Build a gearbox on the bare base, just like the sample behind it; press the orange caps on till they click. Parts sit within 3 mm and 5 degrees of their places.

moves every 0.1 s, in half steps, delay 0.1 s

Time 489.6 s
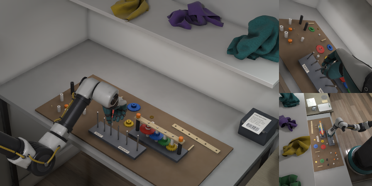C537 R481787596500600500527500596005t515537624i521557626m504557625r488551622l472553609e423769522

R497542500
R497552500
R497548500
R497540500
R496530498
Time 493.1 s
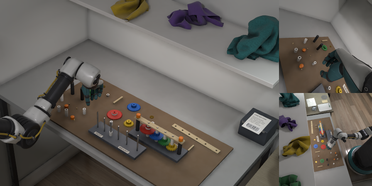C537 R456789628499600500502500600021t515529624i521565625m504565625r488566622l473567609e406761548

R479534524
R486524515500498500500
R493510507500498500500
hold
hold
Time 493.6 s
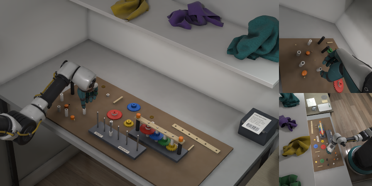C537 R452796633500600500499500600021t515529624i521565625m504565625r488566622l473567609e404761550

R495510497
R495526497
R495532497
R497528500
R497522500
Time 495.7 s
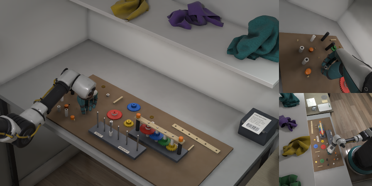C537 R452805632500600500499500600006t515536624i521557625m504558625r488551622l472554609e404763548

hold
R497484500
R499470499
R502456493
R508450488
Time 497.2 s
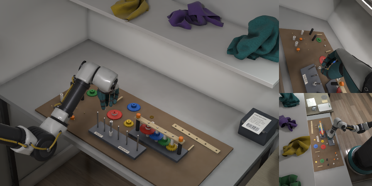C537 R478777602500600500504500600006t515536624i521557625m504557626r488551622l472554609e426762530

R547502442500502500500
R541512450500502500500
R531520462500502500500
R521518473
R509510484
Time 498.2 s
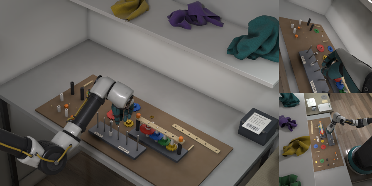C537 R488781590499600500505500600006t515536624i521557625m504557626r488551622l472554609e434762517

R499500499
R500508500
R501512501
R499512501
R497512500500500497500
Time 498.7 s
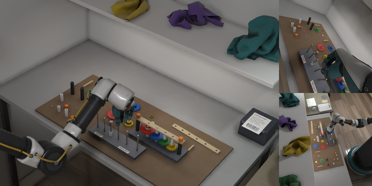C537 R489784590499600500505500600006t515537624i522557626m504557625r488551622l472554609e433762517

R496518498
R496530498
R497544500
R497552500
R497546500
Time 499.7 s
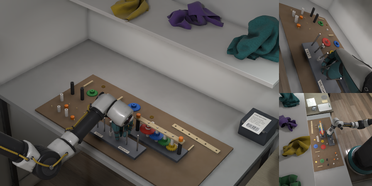C537 R489802590500600500505500600005t515537624i522557626m504557625r488551622l472554609e429766516

hold
hold
Rt500503499m500499499
Rt500501500i500499500
Rt500499500i500501500m500501500r500501500l500501500
Rt500497500i500503500m500503500r500504500l500504500
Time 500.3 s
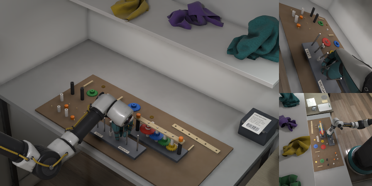C537 R489802590500600500505500600006t515536625i522557626m504557625r488551622l472554609e429766516

Rt500495500i500506500m500505500r500506500l500506500
Rt500493500i500507500m500508500r500513500l500511500
Rt500495500m500505500r500509500l500510500
Rr500507500
hold
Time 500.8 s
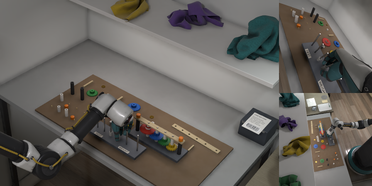C537 R489802590500600500505500600021t515529624i522565626m504565625r488563622l472566609e429766516

hold
Ri499500500
hold
R497492500
R497468500
R497440500
R491418502500498500500
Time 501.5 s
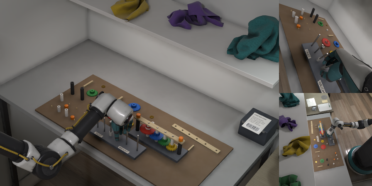C537 R489798590500600500505500600022t515529624i521565626m504565625r487565622l472567609e430765516

R480410510500494500500
R456426529500486500500
R431448545500480500500
R414474557499476501500
R411492560500474500500
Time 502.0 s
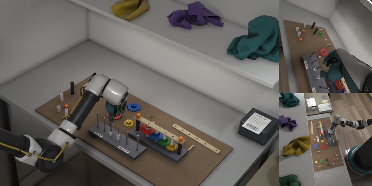C537 R478780597500600500494500600022t515529624i521565626m504565625r487565622l472567609e427764526

R410506558500472500500
R412514557500472500500
R412520557500474500500
R413526559500474500500
R417528555500476500500
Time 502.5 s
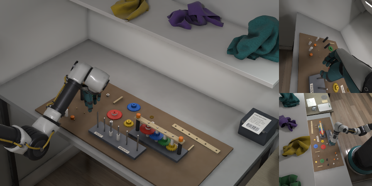C537 R455784613500600500470500595022t515529624i521565626m504565625r487565622l472567609e412765540

R422530551500476500500
R432528541500480500500
R444524536500484500500
R454522530500486500500
R463518522500490500500
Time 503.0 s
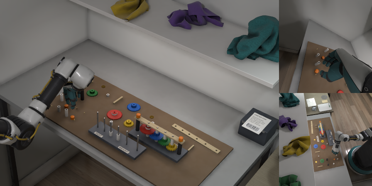C537 R438792625500600500452500588022t515529624i521565626m504565625r487565622l472567609e401763549

R477508513501494499500
hold
R497498500
hold
R499500499
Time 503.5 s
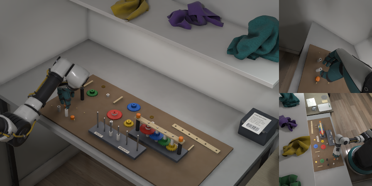C537 R434795628501600500449500586022t515529624i521565626m504565625r487565622l472567609e400763550

R497510497
R497524497
R497530497
R497530497
R499524499
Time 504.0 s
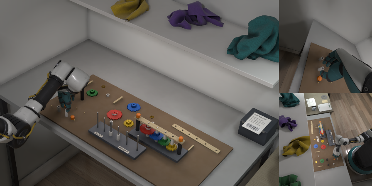C537 R434800627500600500449500586022t515529624i521565626m504565625r487565622l472567609e399764548

R497516500
R497506500
R497500500500500500500
hold
hold
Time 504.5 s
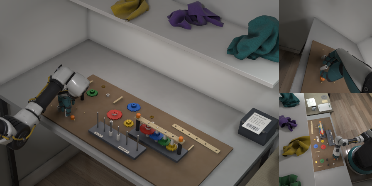C537 R434804627500600500449500586022t515529624i521565626m504565625r487565622l472567609e399765548

Rt500505500i500494500m500495500r500495500l500495500
hold
Rt500505500i500493500m500495500r500495500l500495500
Rt500505500i500495500m500495500r500495500l500495500
Rt500501500i500498500m500499500
Rt500505499i500496499m500498500
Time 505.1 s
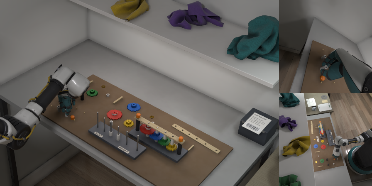C537 R434804627500600500449500586008t515535625i521557626m504558626r487558622l472560609e399765548

Rm500499499r500494500l500494500
Ri500496499r500494500
Rt500504499m500498499
Rl501498500
hold
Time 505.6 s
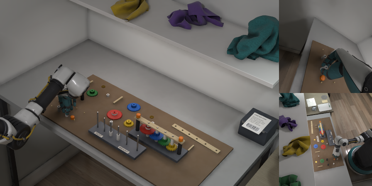C537 R434804627500600500449500586006t515536624i521555626m504558625r487551622l472553609e399765548

R497494500
R499482499
R500468497
R510458491500504500500
R524454482500506500500
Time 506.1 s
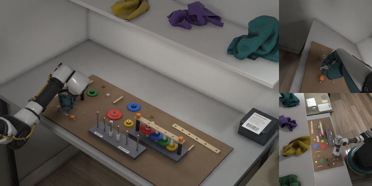C537 R435800627500600500449500586006t515536624i521555626m503557625r487551622l473553609e400764548

R539448471500508500500
R552442462500510500500
R564440454500514500500
R573442446500516500500
R578446444499516501500
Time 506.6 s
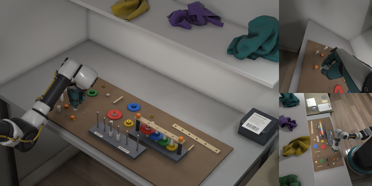C537 R448786617500600500458500591006t515536624i521555626m503557625r487551622l473553609e412764542

R578450444499516501500
R580454442500518500500
R581462441500518500500
R584468438500518500500
R586478437500518500500
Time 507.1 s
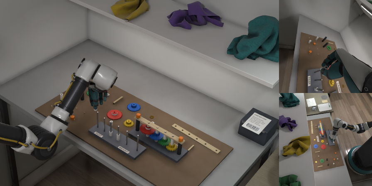C537 R470775602500600500473500596006t515536624i521555626m503557625r487551622l473553609e429760529

R583488440500518500500
R578498444500518500500
R567512452500514500500
R556520458500512497500
R543526467500510497500
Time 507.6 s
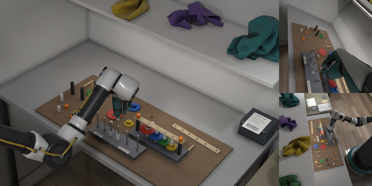C537 R491775587499600500488500599006t515536624i521555626m503557625r487551622l473553609e440755516

R528524478500506500500
R513514488500504500500t501505499
R503502497
hold
R496496498
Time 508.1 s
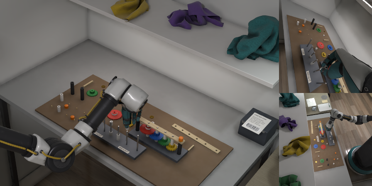C537 R497780583500600500492500600005t515537625i521555626m503557625r487551622l473553609e441755514

Rt501503499i500498499
Rt501502499m501499500
R497504500t500501499
R497512500t500503499
R497514500t500505499
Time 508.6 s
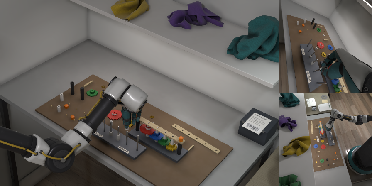C537 R497781583500600500492500600006t516536624i521555625m504558625r487551622l473553609e440756514

R497512500
R497514500m500498499
R497522500i500497499
R497538500
R496550501
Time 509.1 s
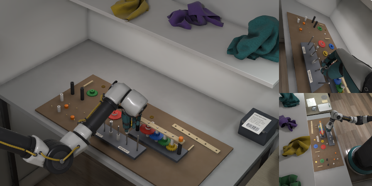C537 R497787583500600500492500600005t516536624i521556625m504558625r487551622l473553609e439757513

R497550500
R497542500
R496532498
R496522498
R497510500
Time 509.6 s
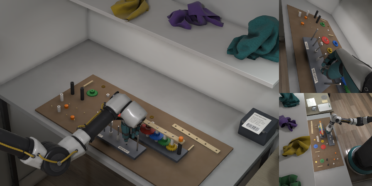C537 R497799583500600500492500600005t515537624i521555625m504558625r487551622l473553609e437760514

hold
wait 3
Rt501503499i500498499
Rt500501500i500499500m500499500
Rt500499500i500501500m500501500r500501500l500501500
Rt500497500i500503500m500503500r500504500l500504500
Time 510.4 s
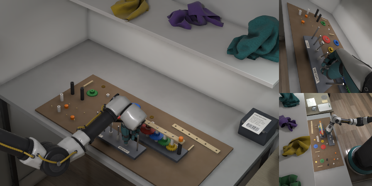C537 R497800583500600500492500600007t516536625i522556626m504558626r487551622l473553609e437760514

Rt500495500i500505500m500506500r500506500l500506500
Rt500493500i500508500m500508500r500514500l500513500
Rt500495500m500504500r500511500
hold
Rl500503500
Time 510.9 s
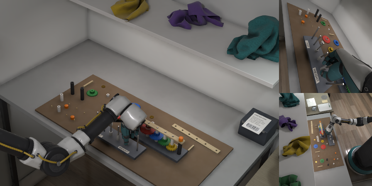C537 R497800583500600500492500600021t515529625i522564625m504565626r487565622l473567609e437760514

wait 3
R499490499
R499466499
R496440501
R491424514500504500500
R483420532500510500500
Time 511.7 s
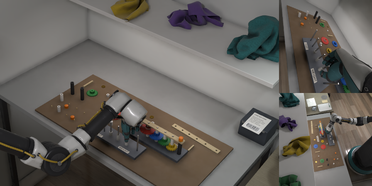C537 R497792583500600500492500600022t515528625i522565625m504565626r487565622l473567609e438758514

R471444561500518500500
R460478584500524500500
R456506592500526500500
R461524585500524500500
R466534570499520499500
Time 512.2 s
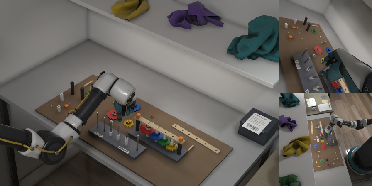C537 R489785602500600500511500599022t515528625i522565625m504565626r487565622l473567609e429759531

R471540555499516499500
R479538540501510499500
R487532528501508499500
R492518512
R496504504
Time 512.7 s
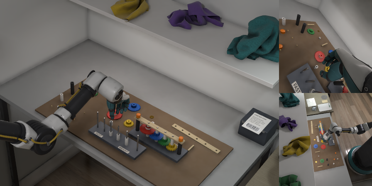C537 R484795614500600500523500597022t515528625i522565625m504565626r487565622l473567609e422760538

hold
hold
hold
B506499504
B517498512
B527496519
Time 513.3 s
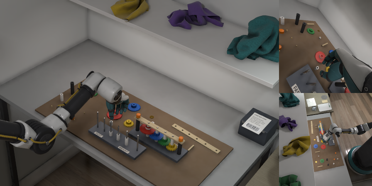C537 R483795616500600501522499598022t515528625i522565625m504565626r487565622l473567609e424760542

B533495523
B534495524
B531496522
B524497517
B513498509
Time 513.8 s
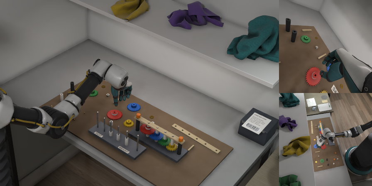C537 R487796642500600500514500599022t515528625i522565625m504565626r487565622l473567609e432760561

R492492493
hold
hold
hold
hold
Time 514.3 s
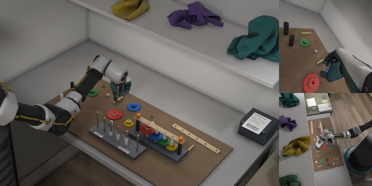C537 R486795644500600500513500599022t515528625i522565625m504565626r487565622l473567609e433760562

hold
hold
hold
hold
hold
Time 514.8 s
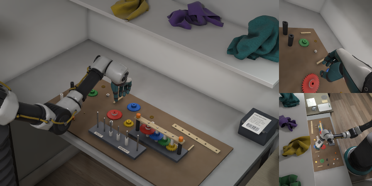C537 R486795644500600500513500599022t515528625i522565625m504565626r487565622l473567609e433760562

R487500519500506500500
R475502540500512500500
R465504555500516500500
R465504557499516498500
R467504553499516498500
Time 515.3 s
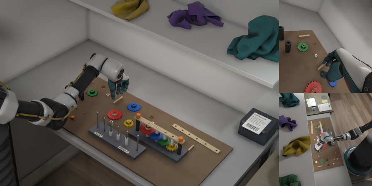C537 R482797653499600500522500598022t515528625i522565625m504565626r487565622l473567609e427756570

R471504545502514499500
R475504538502512499500
R481500531502510499500
R487498517
R494496505500502500500
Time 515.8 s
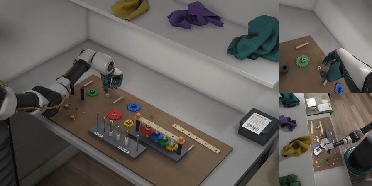C537 R476799664500600500533500595022t515528625i522565625m504565626r487565622l473567609e422751577

hold
hold
R496512498
R493526497
R493532497
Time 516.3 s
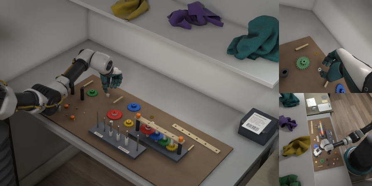C537 R475801664500600500533500594022t515528625i522565625m504565626r487565622l473567609e422751577

R496528498
R499522498
R499516498
hold
hold
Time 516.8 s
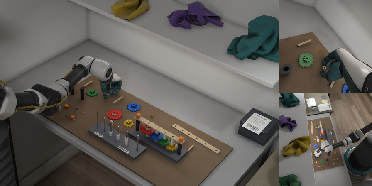C537 R475808664500600500533500594022t516528625i522565625m504565625r487565622l473567609e422751577

hold
Rt499506500i499495500m500495500r500495500l500495500
hold
Rt500506500i500495500m500494500r500495500l500494500
Rt500506500i500495500m500495500r500495500l500495500
Rt501506498i500497499m500498499
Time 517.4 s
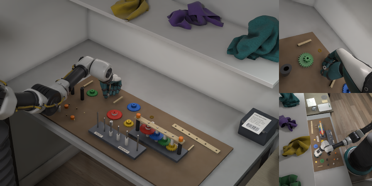C537 R475807664500600500533500594010t515534625i521558626m504558626r487559622l472561610e422751577

Rt500507498i500497499m500498499
Ri500497499m500498499r500494500l500494500
hold
hold
hold
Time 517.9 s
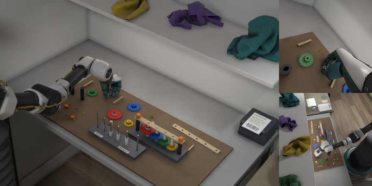C537 R475808664500600500533500594006t515537624i521557625m504557625r487552622l472554610e422751577

R498484497
R497472492
R498462480
R499462464500498497500
R499460447499496498500
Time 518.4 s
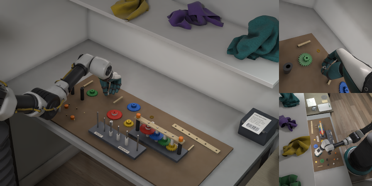C537 R475802660501600500532500595006t515537624i521557625m504557625r487552622l472553610e421757573

R498460432500496500500
R499458420500494500500
R497458411498494501500
R498458408498494501500
R498462405498494501500
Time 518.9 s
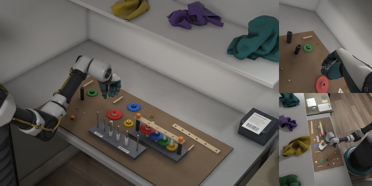C537 R475791639501600500528499596006t515537624i521557625m504557625r487552622l472553610e421769558

R500466404498492501500
R500468404
R498472408500494503500
R497478414500494503500
R498484422498494501500
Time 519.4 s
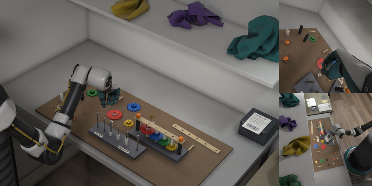C537 R475784614501600500523499597006t515537624i521557625m504557625r487552622l472553610e430776535

R499490434
R499494444500496500500
R497498458
R498498477
hold
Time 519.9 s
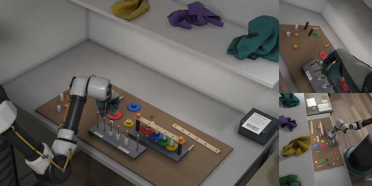C537 R475784601501600500520499598006t515537624i521557625m504557625r487552622l472553610e437775517

hold
R497498500498500501500
hold
hold
R498504501
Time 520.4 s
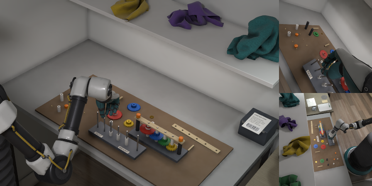C537 R475784601500600500520500598006t515537624i521557625m504557625r487552622l472553610e438774517

R498512501
R497514500
R497510500
R497508500
R497514500
